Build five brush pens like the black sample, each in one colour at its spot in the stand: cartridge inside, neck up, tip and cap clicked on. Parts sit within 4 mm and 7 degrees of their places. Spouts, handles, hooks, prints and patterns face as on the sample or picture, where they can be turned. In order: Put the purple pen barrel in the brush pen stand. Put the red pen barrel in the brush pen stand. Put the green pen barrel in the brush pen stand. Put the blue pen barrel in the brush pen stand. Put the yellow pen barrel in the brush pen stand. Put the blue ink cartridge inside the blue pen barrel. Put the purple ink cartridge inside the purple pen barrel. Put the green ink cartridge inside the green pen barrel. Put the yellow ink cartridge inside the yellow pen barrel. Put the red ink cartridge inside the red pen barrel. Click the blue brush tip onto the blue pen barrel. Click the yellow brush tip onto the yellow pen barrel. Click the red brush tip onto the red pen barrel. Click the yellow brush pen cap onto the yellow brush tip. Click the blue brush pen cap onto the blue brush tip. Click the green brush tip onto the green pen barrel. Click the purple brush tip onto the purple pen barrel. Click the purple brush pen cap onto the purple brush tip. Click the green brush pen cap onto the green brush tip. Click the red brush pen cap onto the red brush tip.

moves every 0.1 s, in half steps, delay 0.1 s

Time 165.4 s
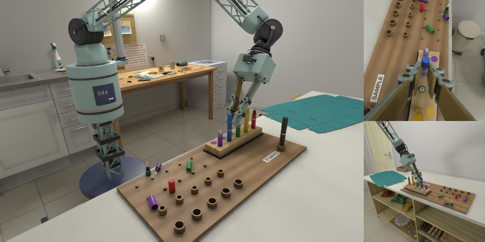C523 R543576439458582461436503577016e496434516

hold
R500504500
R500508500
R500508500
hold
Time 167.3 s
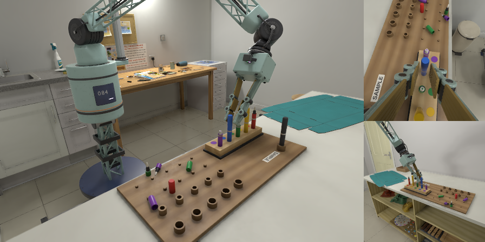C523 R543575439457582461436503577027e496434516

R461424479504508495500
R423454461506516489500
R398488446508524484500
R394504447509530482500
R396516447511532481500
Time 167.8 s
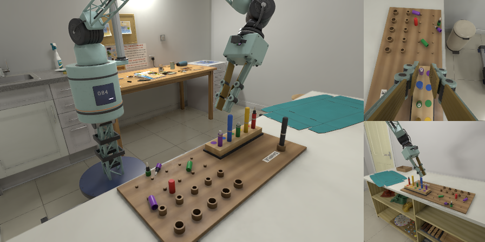C523 R530561432460585466443506582026e484417511

R398526448511532481500
R398526448509530480500
R399530449509530480500
R399532449509530480500
R400534447509530480500
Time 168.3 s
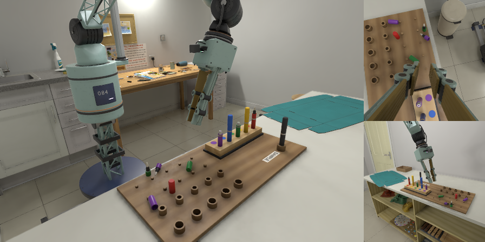C523 R504567419469594483468507595026e465409494

R401536449509530480500
R401538449509528480500
R401542449507528479500
R405544451507526481500
R419542458505518487500
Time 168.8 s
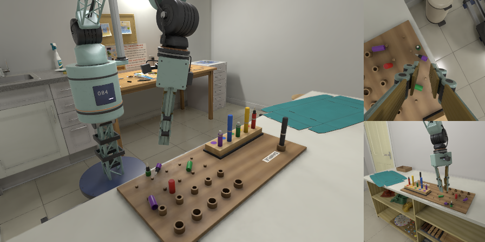C523 R479576406484599497495502600026e444409476

R439538467502508494500
R464526483
R486518493
R498508499
hold
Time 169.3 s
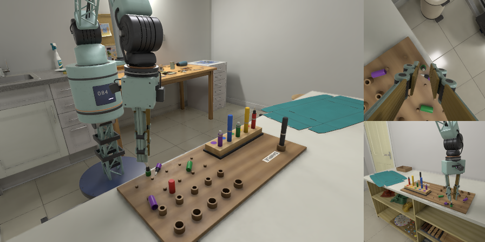C523 R465585399490599501503499600026e434413466

hold
R500498500500500500500
hold
hold
R500512500
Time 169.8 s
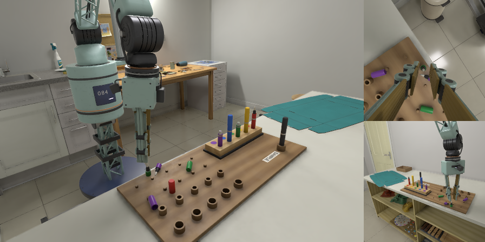C523 R465585399490599500503500600026e434413466

R501524498
R501540498
R503546499
R502548501
R500542500
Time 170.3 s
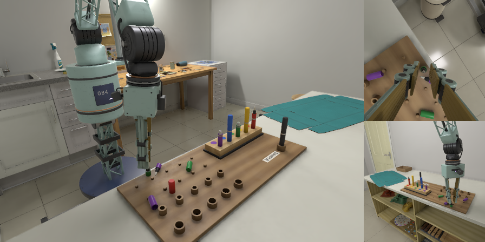C523 R465590399489599501503499600026e436418464

R500528500
R500518500
hold
hold
hold
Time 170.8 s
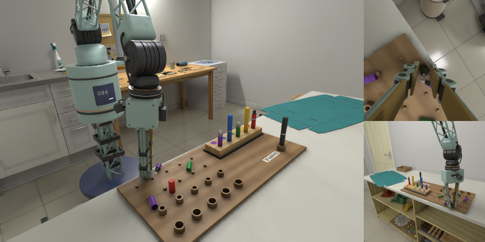C523 R465599399489599501503500600026e437423462

R500500500500500500474
hold
hold
hold
hold
hold
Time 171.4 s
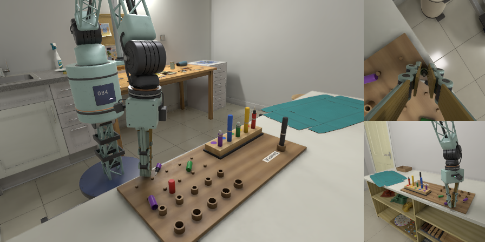C523 R465599399489599501503500600016e437422462

hold
hold
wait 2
R500490500
R506476502
R521452512500494500500
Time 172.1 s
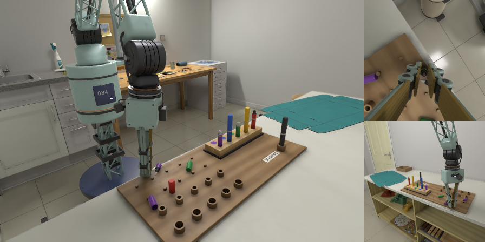C523 R465598399489599501503500600015e437422462

R541436521500488500500
R561430533499480502500
R571432539501472503500
R578438543502468501500
R580440544502468501500
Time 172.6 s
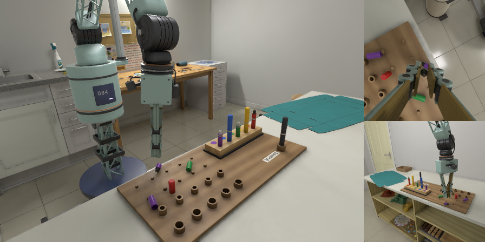C523 R476583405490599498490501599015e441411472

R582446543503468499500
R584450543503468499500
R586452546503468499500
R587454547500468500500
R587456547500468500500
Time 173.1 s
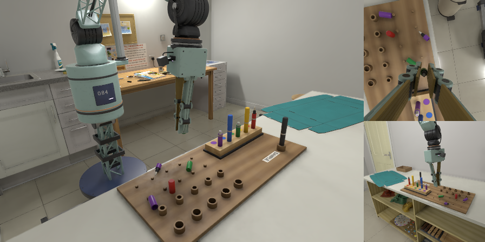C523 R497569416490599496462500592015e451404485

R587462547501468498500
R589464547503468499500
R591468548503468499500
R593474549501468498500
R593480549501468498500
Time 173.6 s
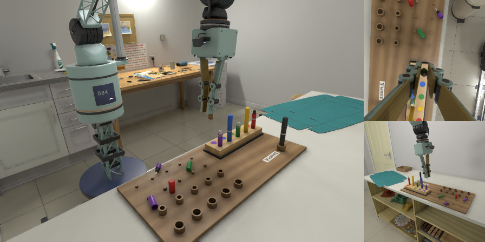C523 R520559428491599493437500577015e461401497

R595490549501468498500
R593506549501470498500
R582536543501474498500
R562562533499480497500
R536574517499488496500
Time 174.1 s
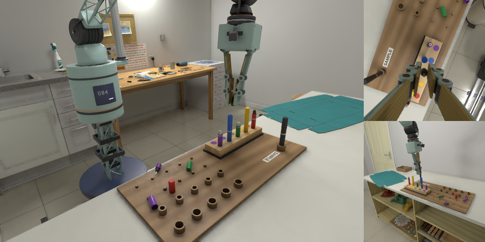C523 R544558440492599491418499558015e473407506

R512566507499494496500
R498542499
R497522497
R498506499
hold
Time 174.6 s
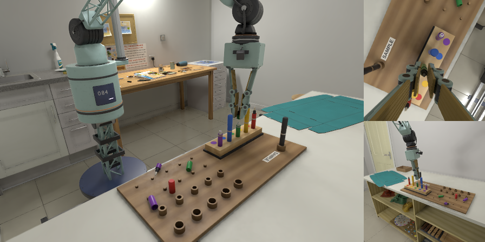C523 R548572443494599490415500553015e478414505

hold
hold
R500508500
R500516500
R500520500
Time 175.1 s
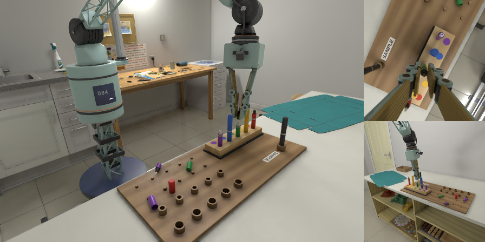C523 R548573443495599491415500553015e478415505

R500520500
R500516500
R500516500
R498512499
R500512500
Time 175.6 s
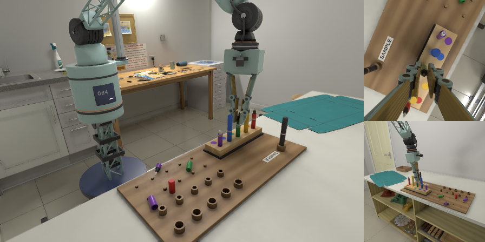C523 R548577443494599491415500553015e480418504

R500514500
R500514500
R498518499
R497520501502500501500
hold
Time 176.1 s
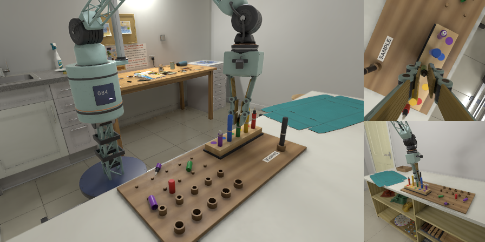C523 R548579442495599490415501553015e480419503

hold
R498504499
R500492500
R500488500
R500490500498500499500
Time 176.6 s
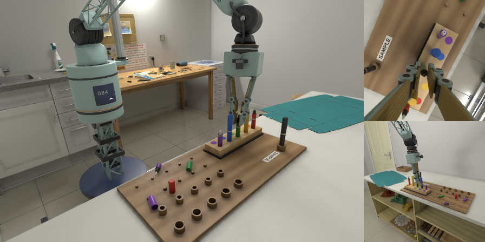C523 R548579443495599492415500553015e480419503

hold
hold
hold
R501504498
R500508500
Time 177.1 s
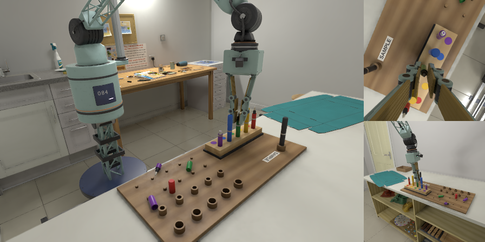C523 R548577443495599491415500553015e479417504

R500508500
hold
hold
R500500500500500500511
hold
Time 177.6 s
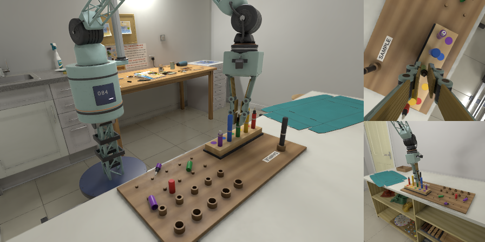C523 R548579443495599491415500553015e480418503

hold
hold
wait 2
R500490500
R500474500
R498442499502500501500
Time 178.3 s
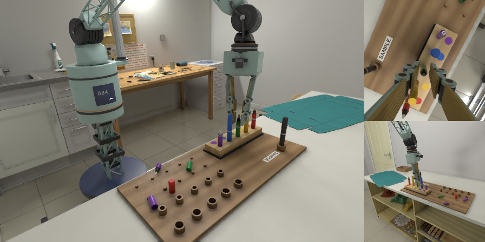C523 R548578443495599491415500553027e480418503

R493416495504500499500
R473406486515496495500
R452414474525492490500
R425446460534490489500
R411474453537490486500
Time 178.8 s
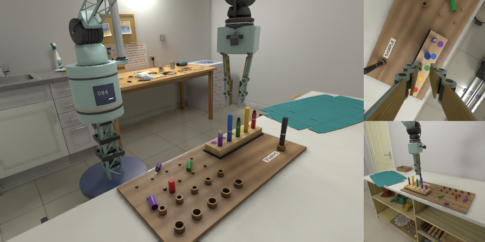C523 R543559440498600498414500550027e470406502

R405502451539490486500
R404516448539490486500
R406530449539488486500
R405540451539488486500
R406544453537490486500
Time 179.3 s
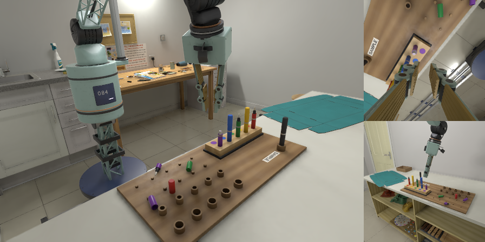C523 R521558428508595529409496541027e452411480

R409548452537490486500
R411552453537490486500
R412556455537488486500
R417558459535490485500
R423556461533490486500
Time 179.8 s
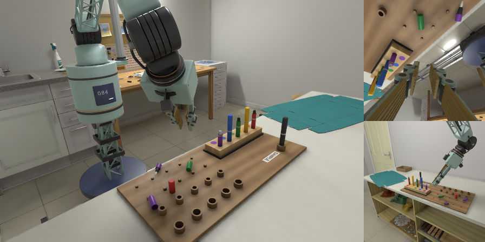C523 R496571415516579560404497529027e437437455

R428554463530492487500
R433556467527492491500
R438554471524492492500
R446554474517496495500
R454550479510498497500
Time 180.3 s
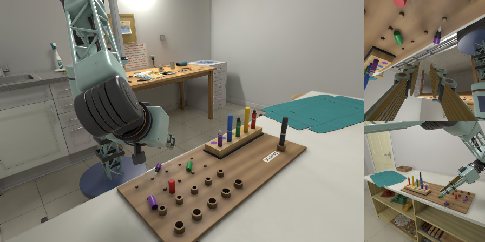C523 R479584406517562577402500522027e426472439

R472534490
R489522496
hold
hold
hold
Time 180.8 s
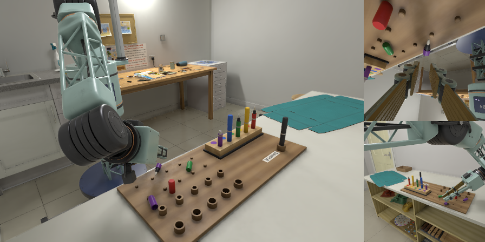C523 R474590404517560578402500522027e422485436

R501502498
R499512497
R499524497
R500534500
R500540500
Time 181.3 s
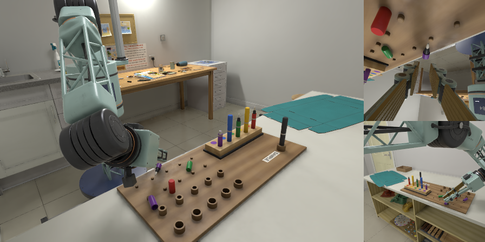C523 R474593404517560578402500521027e422487436

R500532500
R500518500500502500500
R500506500
hold
hold
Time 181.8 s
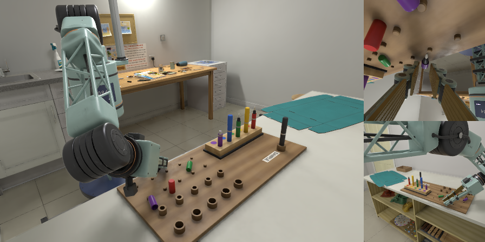C523 R474598404518560578402500522027e422493435

hold
R500500500500500500473
hold
hold
hold
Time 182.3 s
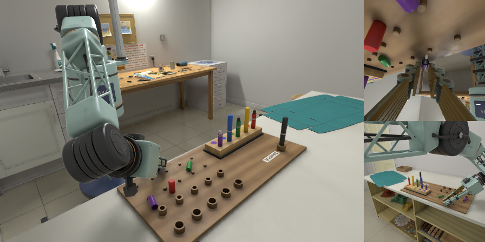C523 R474598404518560578402500522016e422493435

hold
hold
hold
hold
R502490501
R508480503498500499500
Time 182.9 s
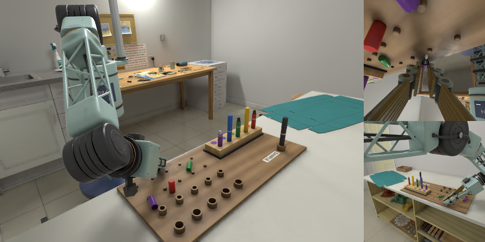C523 R474598404518560578402500522015e422493435

R518472509487500500500
R527472514478500501500
R531472515470500502500
R531476515463498502500
R531478515460496500500
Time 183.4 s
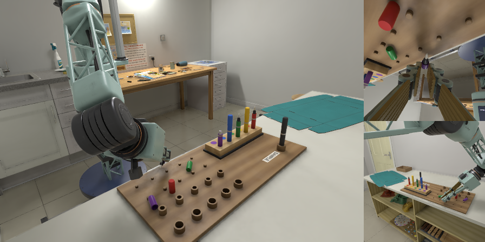C523 R479593406519567571403503523015e425473438

R529480515457494501500
R529480515460494500500
R529480515460492500500
R529482515460490498500
R529484513460488500500
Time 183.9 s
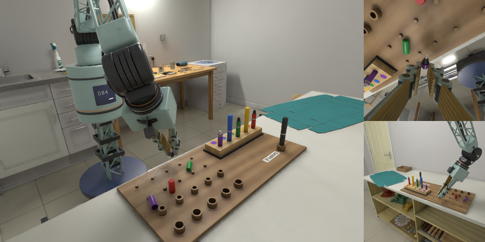C523 R486588411518587546402511516015e431437451

R529486515462488499500
R529486515462486499500
R529486515463486497500
R529486515463484497500
R527488514463484497500
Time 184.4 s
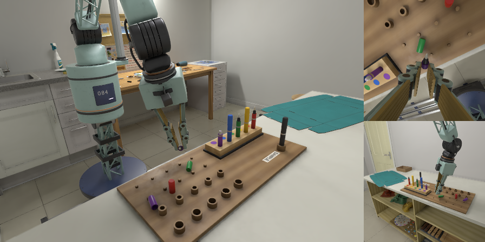C523 R493585414517597517401517500015e438415467

R529488515465484498500
R529488515465484498500
R529488515465484496500
R531488515465484496500
R528488517466482494500
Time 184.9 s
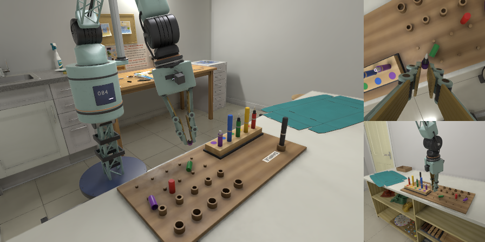C523 R500582418519598491403517482015e444402481

R531490515466482494500
R529488515466482494500
R530490517466482494500
R527494518466480494500
R530490517467480492500
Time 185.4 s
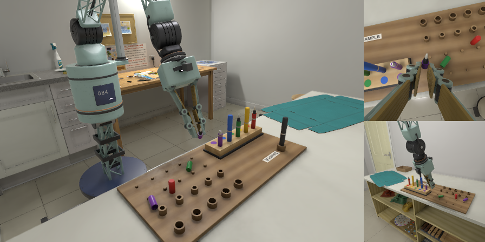C523 R508579422528589464409513460015e450397491

R532490516467482492500
R534492517467482492500
R536494519467482492500
R537494520469482491500
R544494525476484491500
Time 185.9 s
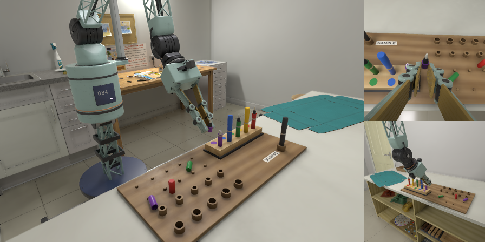C523 R517577427541574446418504443015e459401495

R544500525486488493500
R530508517493494495500
R512508507
R504506501500498500500
hold
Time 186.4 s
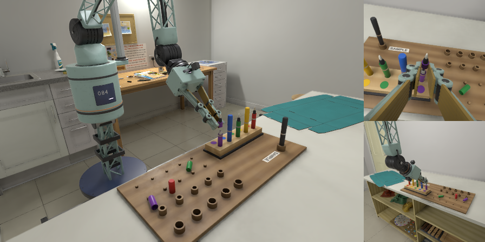C523 R525576431549564441423500436015e466407497

hold
hold
hold
R500506500
R500514500
R501520498
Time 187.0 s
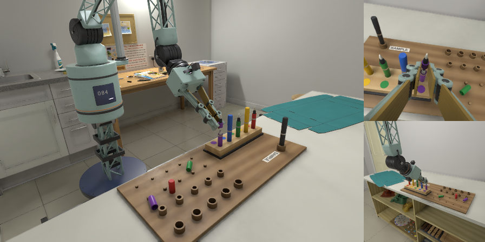C523 R525577432549565442423500436015e466407497

R501520498
R500516500
R500514500
R500512500
R500514500
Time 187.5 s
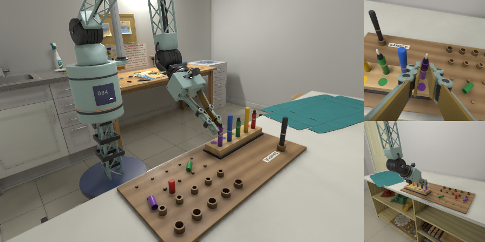C523 R525582431549565441423500436015e468411495

R500514500
R500514500502500501500
R498516499
R498518499505500504500
hold
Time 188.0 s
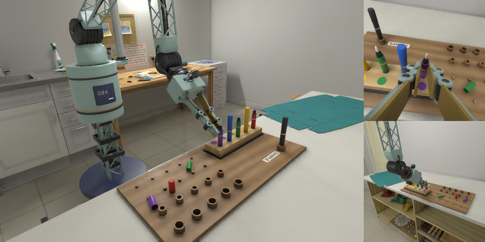C523 R525584431549564441423500436015e469413494

hold
hold
R500502500501500503500
R500490500500500500500
R500488500
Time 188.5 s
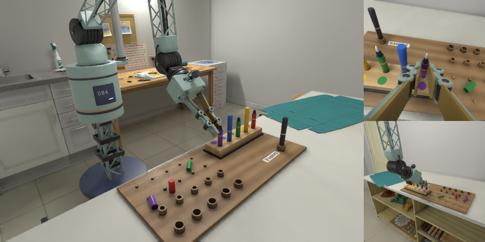C523 R525583432549565442424500435015e468413494

hold
hold
hold
hold
R500504500
R500510500
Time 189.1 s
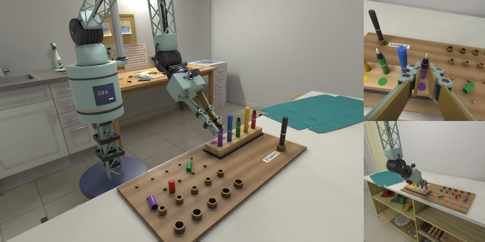C523 R525582431549565442424500436015e468411495

hold
hold
hold
hold
hold
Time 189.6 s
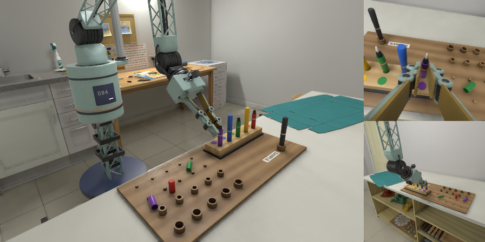C523 R525583432549565442424500436015e468412494

R500500500500500500513
hold
hold
hold
hold
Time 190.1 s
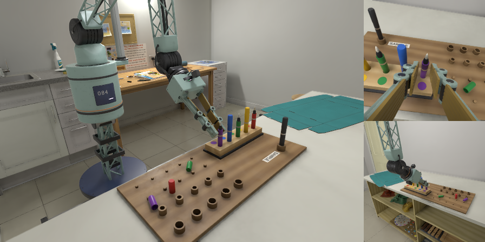C523 R525583431549565442424500436028e468412494

hold
R500488500
R500470500
R500438500
R497416497
R483414481499502502500
R466434460501504503500
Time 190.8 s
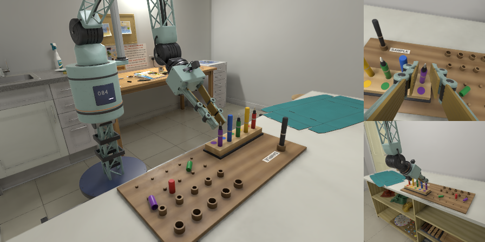C523 R525572431550564442424500436028e464403498

R447474434504508501500
R433506420506510502500
R427526414506514502500
R427530414505514504500
R426530416505516504500
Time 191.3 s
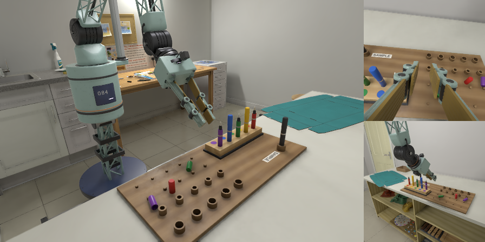C523 R512567415544567441419501441029e451397492

R426534416505516504500
R428536417505516504500
R430536417504516506500
R430538417504516506500
R429540419505516504500
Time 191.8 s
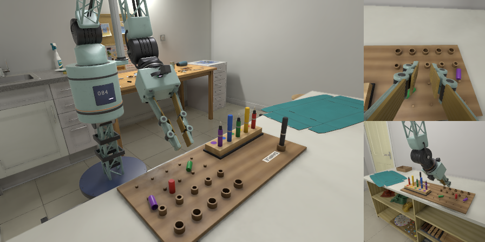C523 R495574396535571439413501451029e441404478

R429542419505516504500
R432544422505514504500
R443544435503510503500
R456538450
R474526472
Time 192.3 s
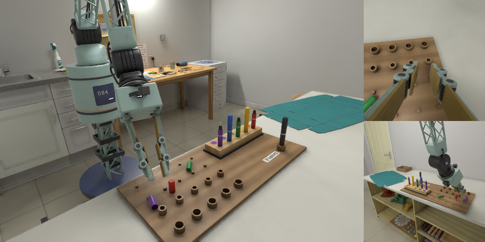C523 R477585375526576440408501462029e432413465

R490516488
hold
hold
hold
R500500500
